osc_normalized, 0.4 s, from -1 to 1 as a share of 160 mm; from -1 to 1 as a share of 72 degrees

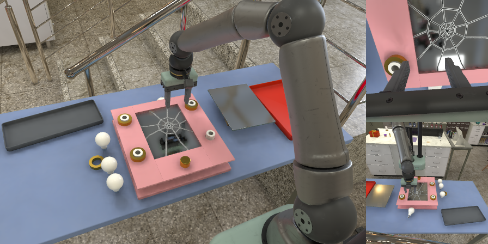R 585 82 979, 0 0 -100, 3 100 0, 59. Base. Camera -72 414 1626, 62 -34 -71, -41 -91 8

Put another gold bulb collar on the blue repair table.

[0.088, -0.377, 0.008, 0.000, 0.000, 0.000, -0.08, 0.000, 0.000, 0.000]
